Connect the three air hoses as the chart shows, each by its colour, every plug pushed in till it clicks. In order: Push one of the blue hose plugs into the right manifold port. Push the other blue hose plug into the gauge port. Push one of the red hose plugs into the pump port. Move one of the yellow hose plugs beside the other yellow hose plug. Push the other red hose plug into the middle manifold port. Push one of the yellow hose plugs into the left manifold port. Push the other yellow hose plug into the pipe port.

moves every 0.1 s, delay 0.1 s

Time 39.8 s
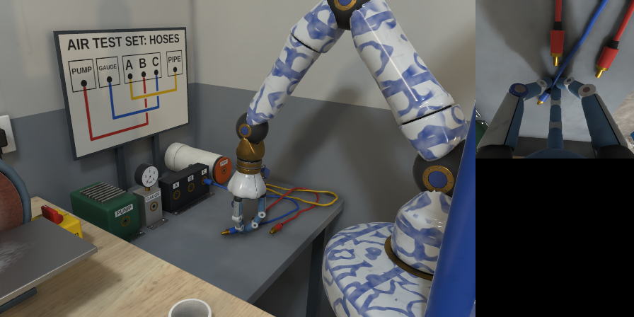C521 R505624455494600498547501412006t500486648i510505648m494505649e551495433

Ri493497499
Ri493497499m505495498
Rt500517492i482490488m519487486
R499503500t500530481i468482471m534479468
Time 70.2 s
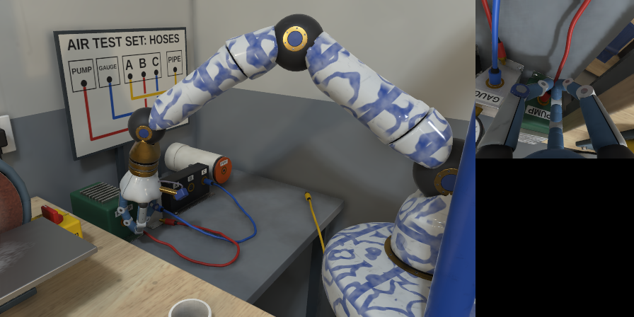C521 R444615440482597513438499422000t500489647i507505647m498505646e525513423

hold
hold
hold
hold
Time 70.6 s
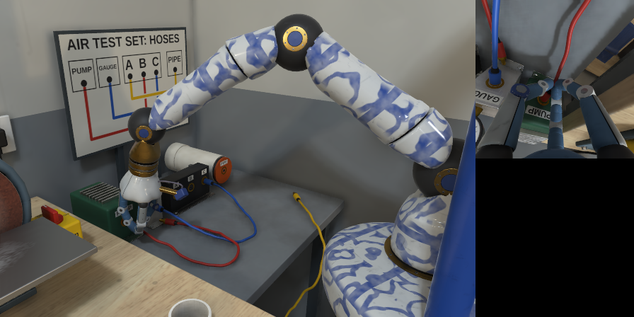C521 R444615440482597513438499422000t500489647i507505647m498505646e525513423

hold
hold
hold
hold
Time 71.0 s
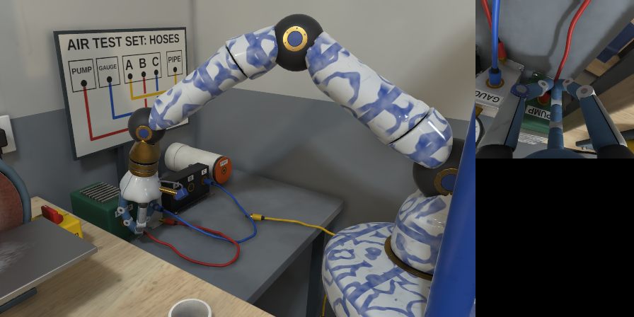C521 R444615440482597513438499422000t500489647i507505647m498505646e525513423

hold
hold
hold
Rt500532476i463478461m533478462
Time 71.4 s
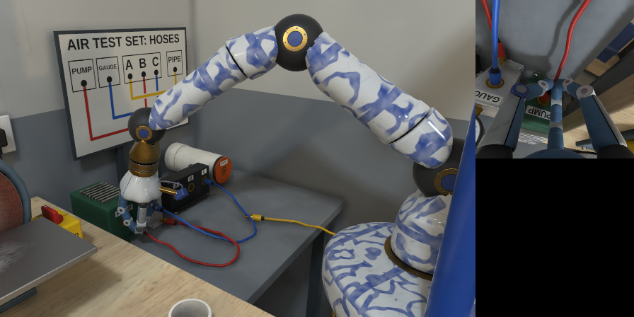C521 R444615440482597513438499422000t500489647i507505647m498505646e525513423

Rt500517488i480487482m516487483
R500500500t500497497i503501496m493501497
Rt500490500i512506500m483506501
Rt500489500i514507501m481507502
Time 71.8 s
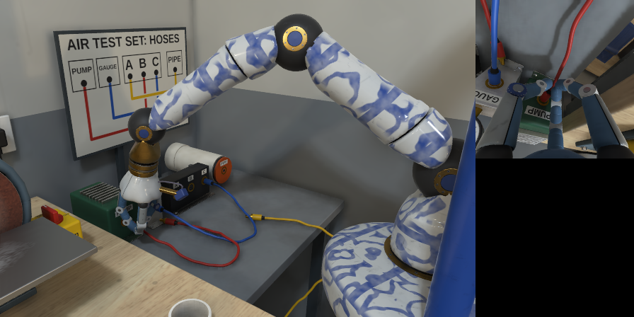C521 R444615440481597513438499422008t500485645i510506644m493506644e525512423

Rt500491501i512506502m482507503
Rt500497501i504503501m486505502
Rt500501500i500501500m491503501
Ri499500500m501499500
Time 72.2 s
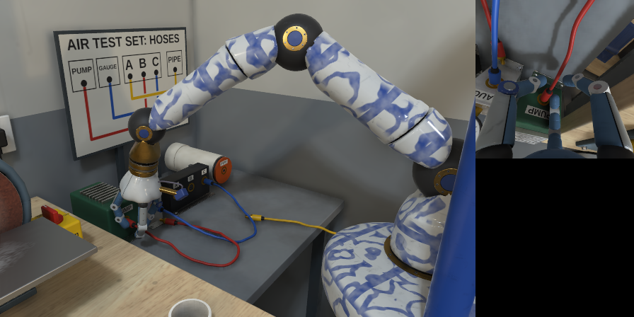C521 R444615440481597513438499422033t500477647i520512646m476513646e526512423

R500499500t500501500m504498500
R501497499m505497500
R503495498
R505491497m502499500
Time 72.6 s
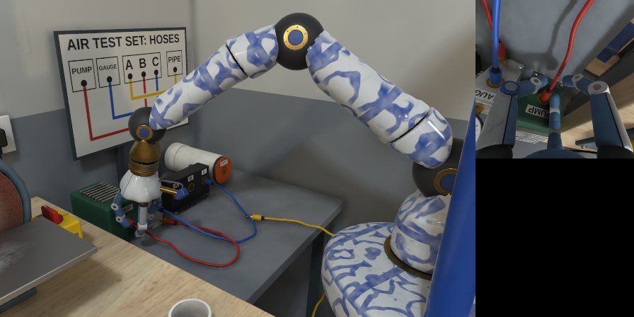C521 R444614440481597513438499422030t500478647i520511646m479511647e526512423

R507486496
R512480495500500501500
R519475496501499503500
R529477502502498508500
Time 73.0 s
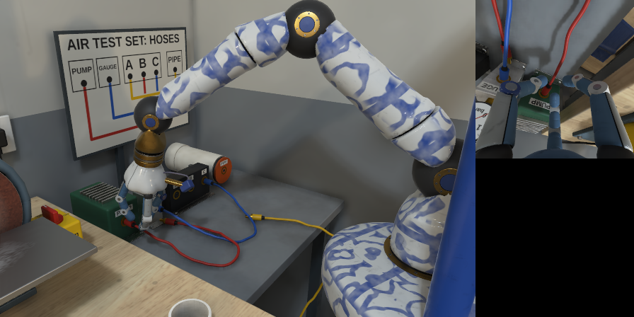C521 R448607438480597513438498421029t500478647i520511646m481511647e530507422

R540483511504496514500
R549490520505494515500
R553495524506494511500
R554499526507495505500
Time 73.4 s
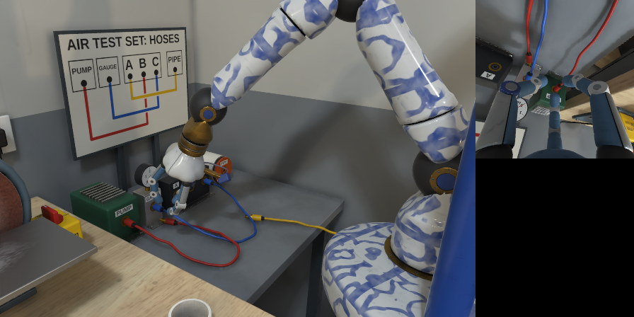C521 R465600444461590517445492417029t500478647i520511646m481511647e548492420

R553500526507495500500
R553500526506495496500
R552501527505496493500
R552503527503496489500
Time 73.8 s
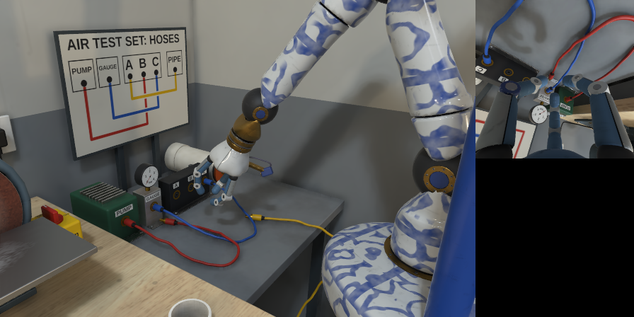C521 R491600456461589523452501412029t500478647i520511646m481511647e565483419

R551505527499495486500
R547507526493495483500
R540509523488495481500
R531512519488496482500
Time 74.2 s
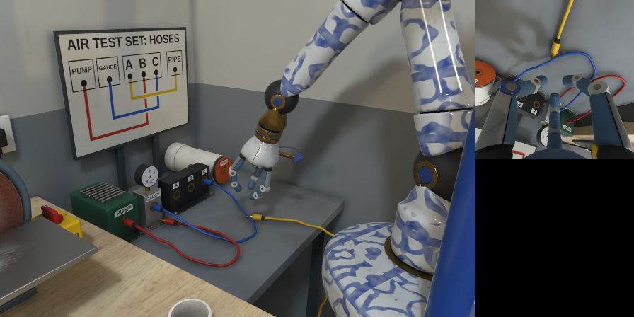C521 R512603466481597513459504409029t500478647i520511646m481511647e574485429

R523516514490497486500
R514516508493498491500
R506514503
R501509500
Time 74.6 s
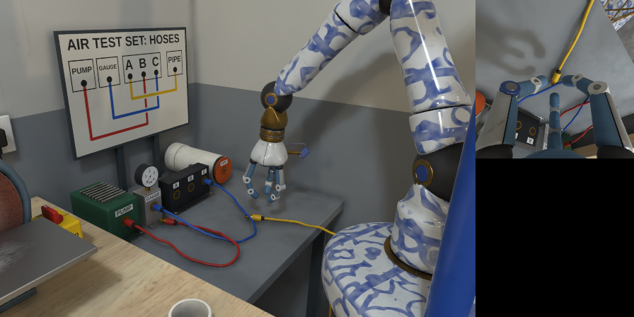C521 R520610470494600502462499407029t500478647i520511646m481511647e573490439

R499504500
hold
hold
hold
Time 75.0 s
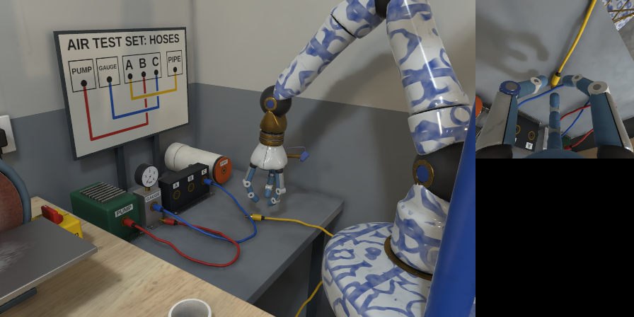C521 R519611470494600502462500407029t500478647i520511646m481511647e573491440

hold
hold
hold
hold
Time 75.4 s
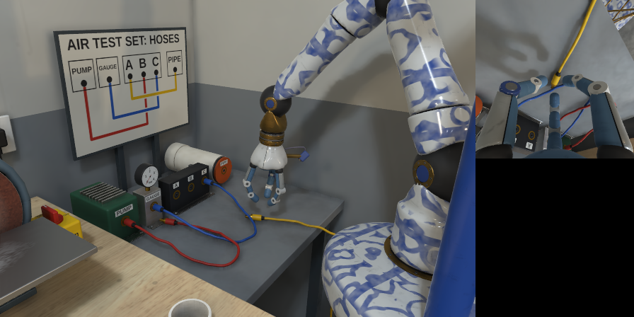C521 R519611470494600502462500407029t500478647i520511646m481511647e573491440

hold
hold
hold
hold
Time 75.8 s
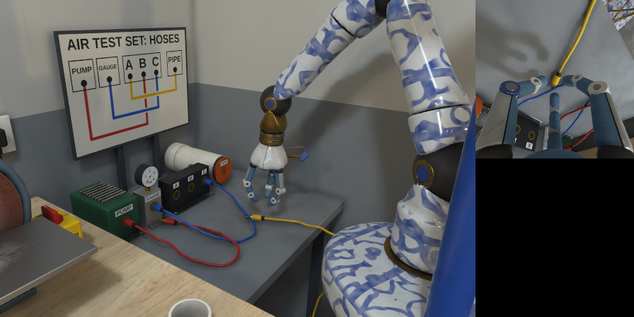C521 R519611470494600502462500407029t500478647i520511646m481511647e573491440

hold
hold
hold
hold
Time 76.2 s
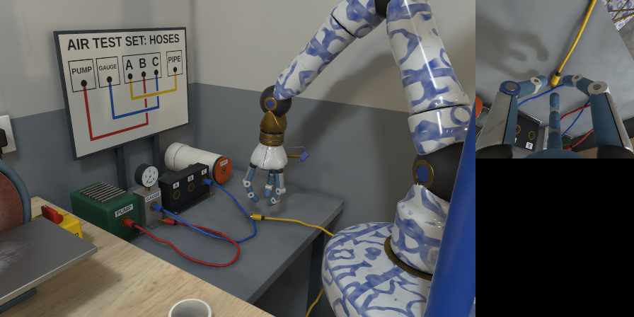C521 R519611470494600502462500407029t500478647i520511646m481511647e573491440

hold
hold
hold
R502504497500496500500
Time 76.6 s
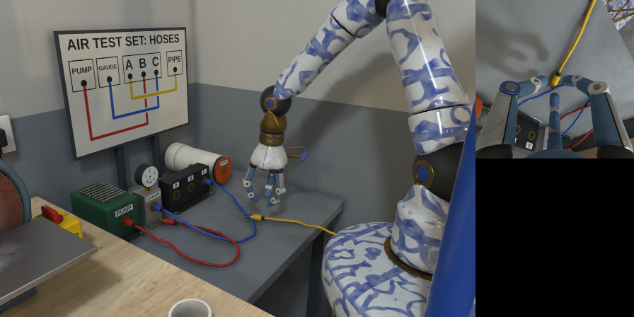C521 R519611470494600502462500407029t500478647i520511646m481511647e573491440

R503510494500492500500
R503517492500489500500
R504521492500488500500
R503521494501492500500
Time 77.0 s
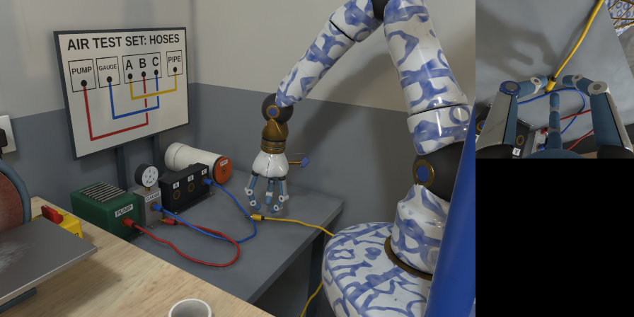C521 R521618467494600501476500403029t500478647i520511646m481511647e572493443

R502519496501496500500t500503500i498499500m503499500
R500515498t500505500i496498500m504498500
R500510500t500505500i496498500m504498500
R500505500t500505500i496498500m504497500
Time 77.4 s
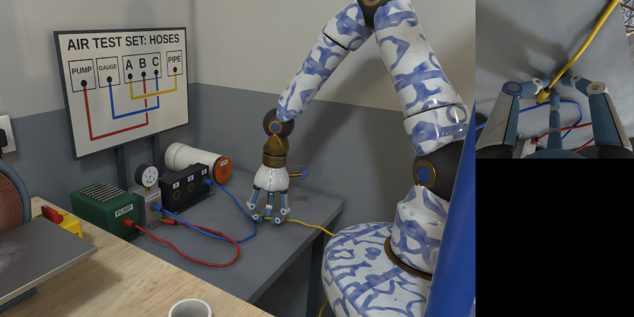C521 R521624466494600502480500402021t500482647i517510646m484509647e568495445

Rt500505500i497498501m504497500
Rt500505500i497498501m505497500
R500503500t500505500i497498501m505497500
Rt500506500i497498501m505497500
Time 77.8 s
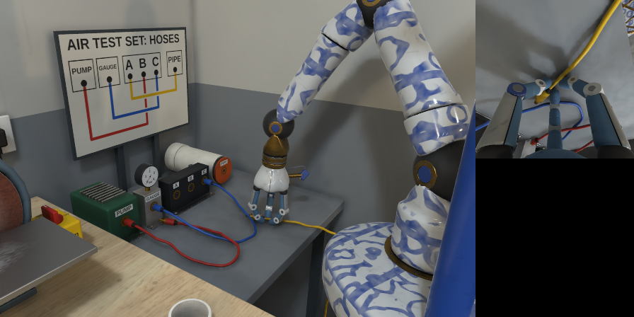C521 R521624466494600502480501402014t500485647i513508646m488507647e568495445

Rt500507499i496497500m505497499
R500503500t500508499i495497500m505496499
Rt500504498i495496499m506496499
Rt500503498i498498499m506495499
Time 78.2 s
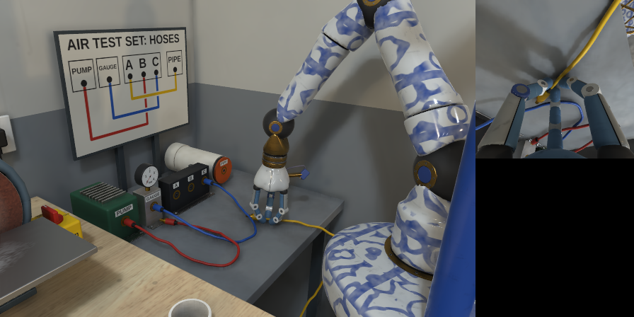C521 R521623466494600502480501402010t500487649i512508648m491506648e568495445

Rm507495498
Rm508494498
R500504500t500509496i492495496m510493494
Rt500523487i475485483m526483479
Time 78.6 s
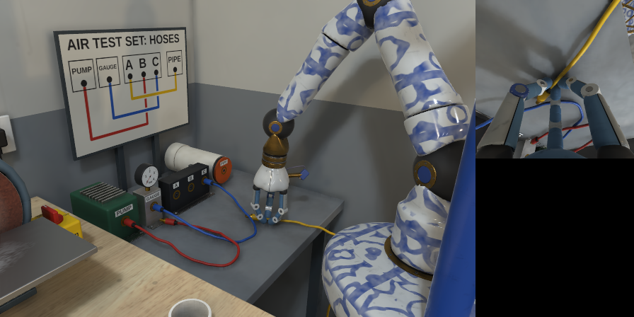C521 R521624466494600502480501402008t500487648i512507647m494505649e568495445

Rt500534476i463478466m537477460
Rt500537472i464478461m539475453
R501502499499500500500i465478462m537475455
Rt500535473m536475456
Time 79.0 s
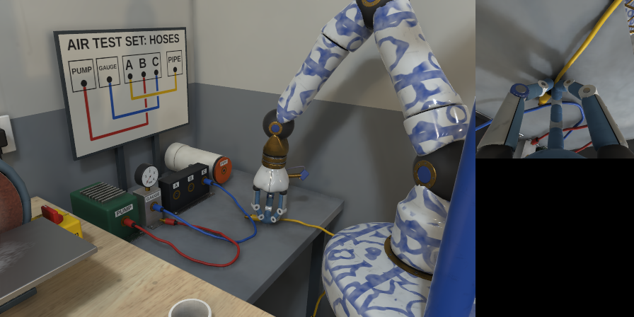C521 R521624466494600502480501402001t500489646i506505645m498505646e568495445

hold
hold
hold
hold
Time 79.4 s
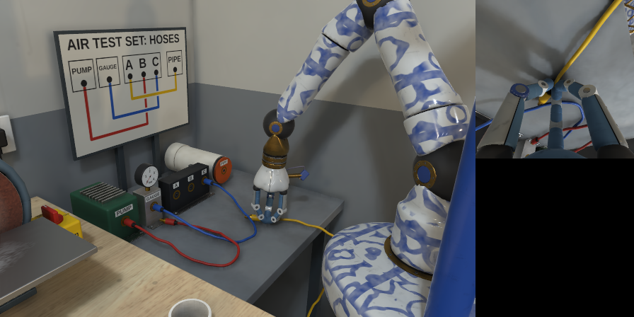C521 R521624466494600502480500402001t500489646i506505645m498505646e569495445

hold
hold
hold
hold
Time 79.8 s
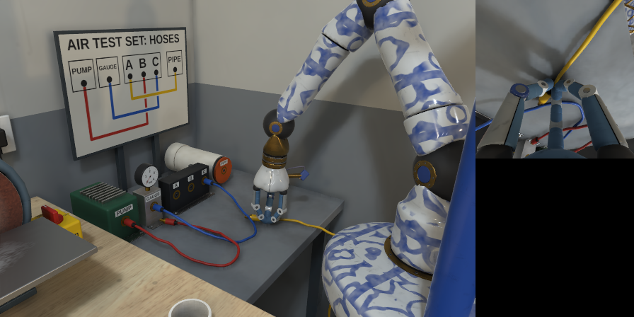C521 R521624466494600502480500402001t500489646i506505645m498505646e569495445

hold
hold
hold
hold
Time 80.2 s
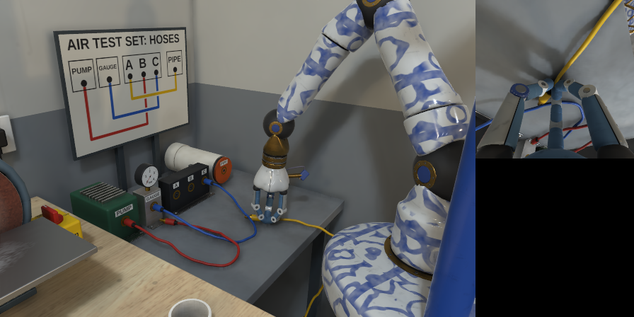C521 R521624466494600502480500402001t500489646i506505645m498505646e569495445

hold
hold
hold
hold
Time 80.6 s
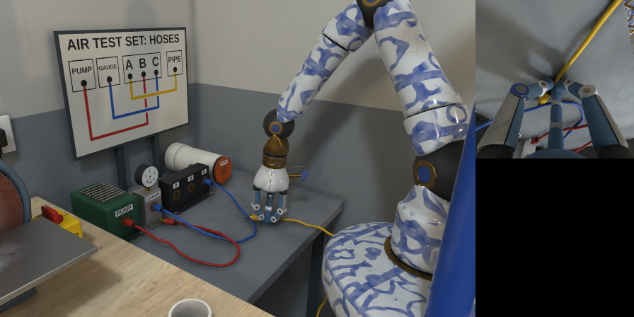C521 R521624466494600502480500402001t500489646i506505645m498505646e569495445

hold
hold
hold
hold
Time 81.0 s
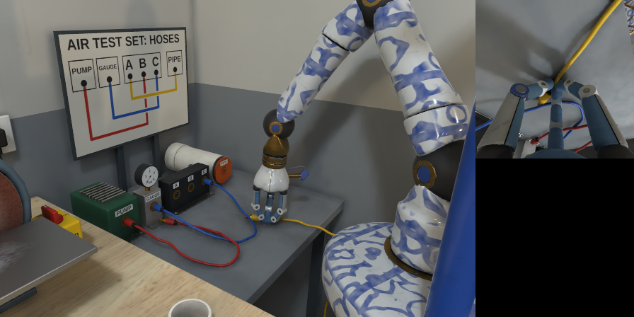C521 R521624466494600502480500402001t500489646i506505645m498505646e569495445

hold
hold
hold
hold
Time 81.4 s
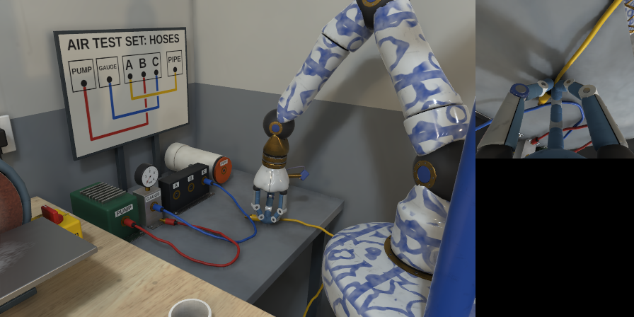C521 R521624466494600502480500402001t500489646i506505645m498505646e569495445

hold
hold
hold
hold
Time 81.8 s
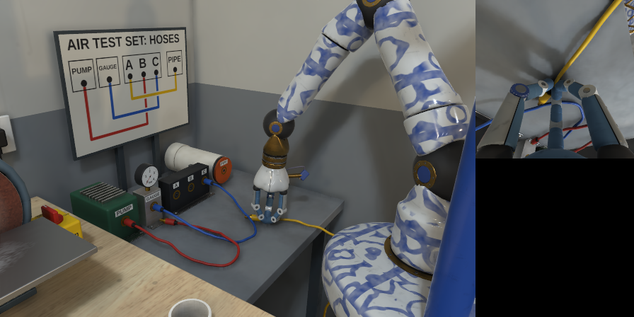C521 R521624466494600502480500402001t500489646i506505645m498505646e569495445

hold
hold
hold
hold
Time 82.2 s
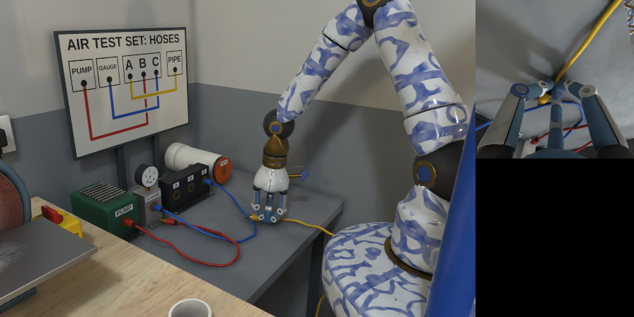C521 R521624466494600502480500402001t500489646i506505645m498505646e569495445

hold
hold
Ri465478463
hold
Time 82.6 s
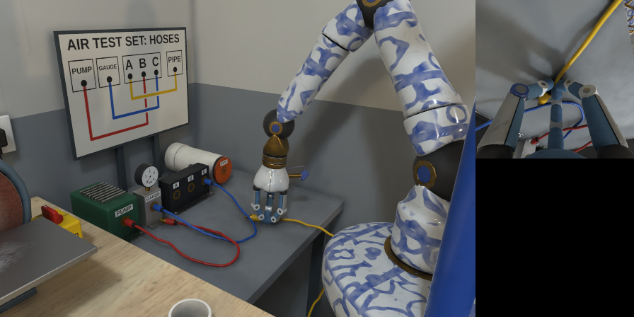C521 R521624466494600502480500402001t500489646i506505645m498505646e569495445

hold
R502496498
R503487497
R505476498502501501500t500532477i468480468m534476462
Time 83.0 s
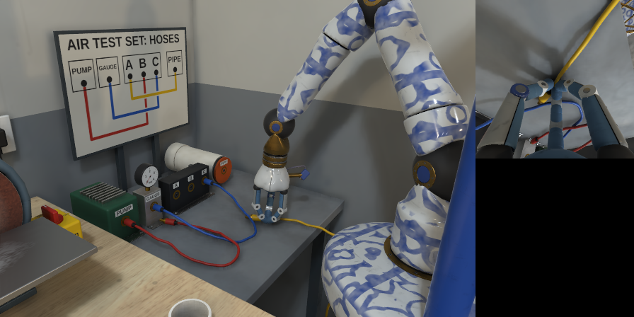C521 R521622465494600501480500402001t500489646i506505645m498505646e570494444

R507469500504502502500t500527482i473483476m529479470
R509465501505503504500t500522487i479486483m523482479
R509462503507503505500t500521488i480487485m522483481
R510461504508504506500t500524485i476485480m526481475
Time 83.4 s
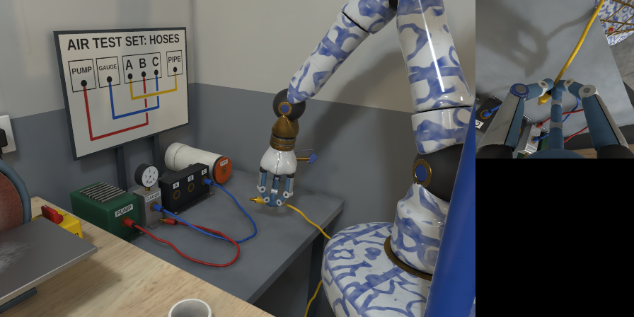C521 R524609466489599508477505403001t500489647i507506645m498506647e576487435

R509461504508504506500t500528482i473483476m529479470
R509462504507504505500t500531479i470481471m532477465
R509462503506504504500t500533475i467479465m535475459
R508461503504504503500t500535473i465478462m537475455
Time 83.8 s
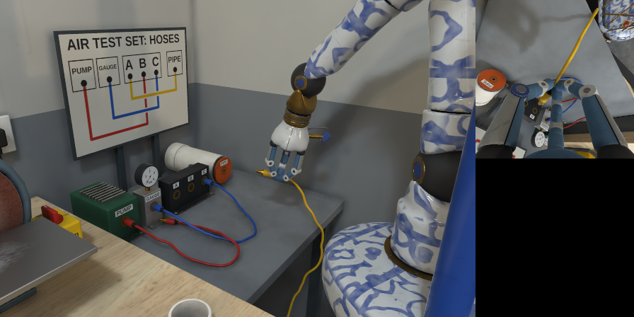C521 R528592468482596521470515406001t500489647i506506645m498506646e583479414

R508461503503503503500
R508461503503503503500i465478463m536475456
R507460502503503503500
R507461501503502502500
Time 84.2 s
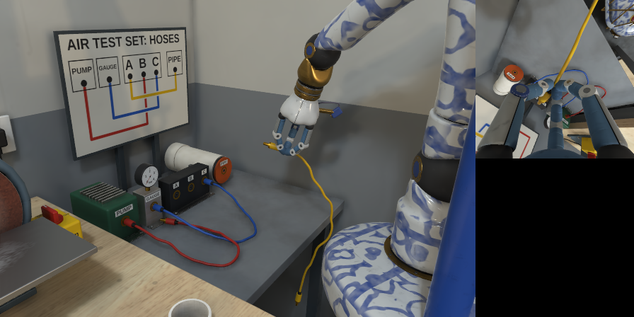C521 R531575469479594527465518408001t500490646i506506645m498506646e582478393

R507461502503502502500
R507461502502503502500
R507461502502503502500
R507461503502503502500
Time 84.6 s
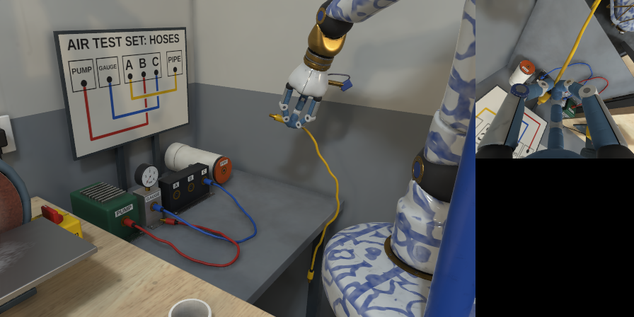C521 R534558470476592531460520410001t500490646i506506645m498506646e582479379

R506460503502503502500
R506461502502502502500
R505461502502502502500e507501495
R504460502501503502500
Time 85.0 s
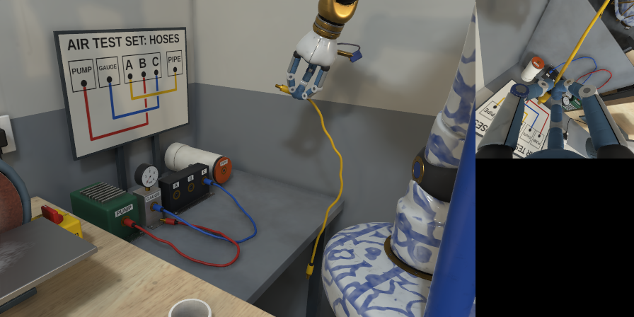C521 R537541471475590536457522413001t500490646i506506645m498506646e583481373

R504460503501503502500
R503460503501503502500
R502460502501503502500
R501460502501503502500
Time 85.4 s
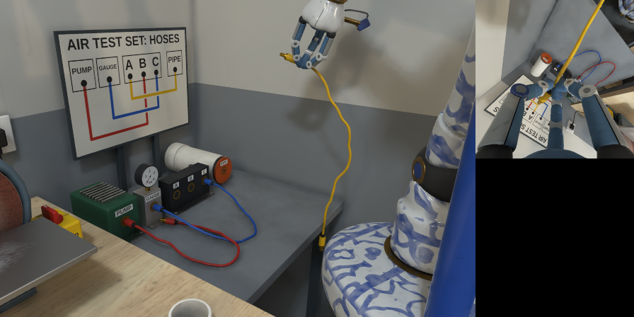C521 R539521472473588538451522416001t500490646i506506645m498506646e585481373

R500460503501503502500
R499462503500503502500e496498509
R499467502500503502500
R499473502
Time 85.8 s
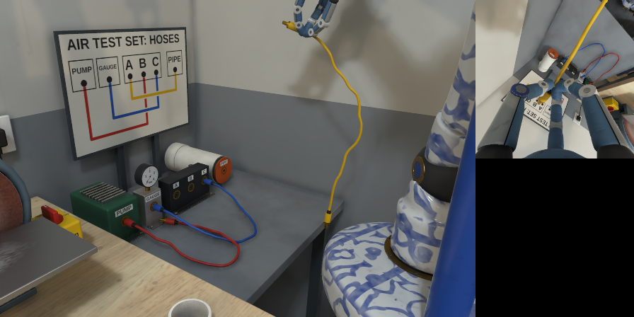C521 R539506473473587540447521418001t500490646i506506645m498506646e584480376

R500479502500501501500
R500488501500501501500
hold
hold
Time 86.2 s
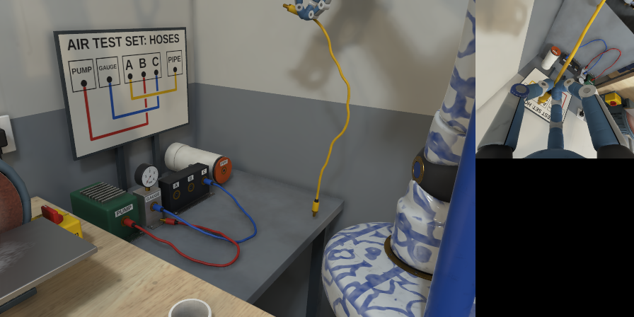C521 R539499473473587541445521419001t500490646i506506645m498506646e584479379

hold
hold
hold
R500499500
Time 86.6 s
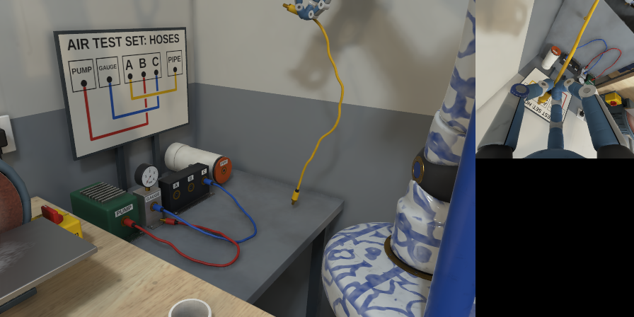C521 R539499473472587541445521419001t500490646i506506645m498506646e584479379

hold
hold
hold
hold
